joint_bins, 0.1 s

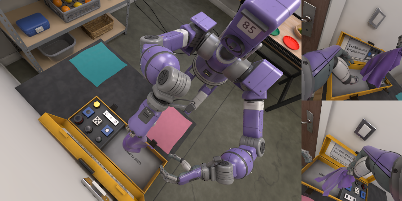R joints 130 14 -60 67 56 -97 43, 656 -48 1133, 0 0 -100, 100 1 0, 0, tips 15 39 125, 22 50 126, 5 48 125, -13 47 121. L joints 81 44 -37 91 88 -47 46, 634 112 994, 1 -89 -45, -100 -2 1, 45, tips 15 -16 124, 21 -77 125, 4 -76 125, -13 -77 121. Torso joints 353. Base. Camera 801 -24 1663, -44 -13 -89, -64 74 21

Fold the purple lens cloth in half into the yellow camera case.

130 127 129 125 128 127 126 0 128 128 128 128 128 128 128 128 128 128 128 128 126 128 130 128 131 130 127 120 128 128 128 128 128 128 128 128 128 128 128 128 128 128 128 128
